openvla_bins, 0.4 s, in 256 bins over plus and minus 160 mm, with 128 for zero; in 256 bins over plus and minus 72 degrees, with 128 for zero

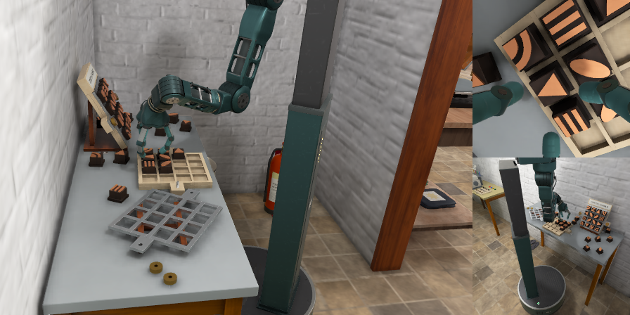R -274 -29 1371, -20 85 49, 62 50 -61, 60, tips 0 -39 152, 33 19 152, -33 19 152. Base. Camera 637, 9 -91 -41

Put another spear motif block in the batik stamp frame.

92 118 143 124 148 144 104 128 128 128 128 128 128 128 128 128 128 128 128
